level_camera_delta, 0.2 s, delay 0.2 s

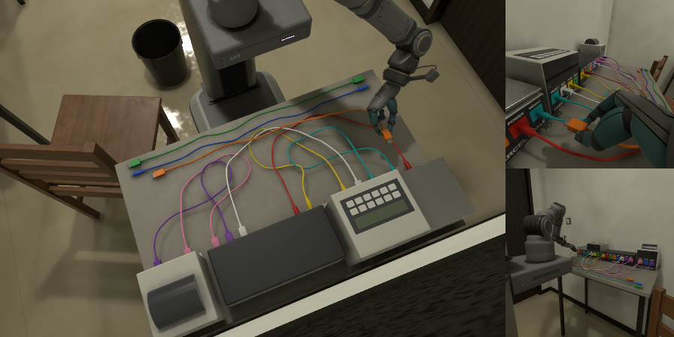R 287 891 429, 24 76 -61, -93 0 -37, 5, tips 14 27 104, 13 51 105, 6 38 53. Base. Camera 974, -5 94 35, 100 5 0

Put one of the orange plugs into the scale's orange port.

R498499501500500500495t502513496i502488496 B516519500
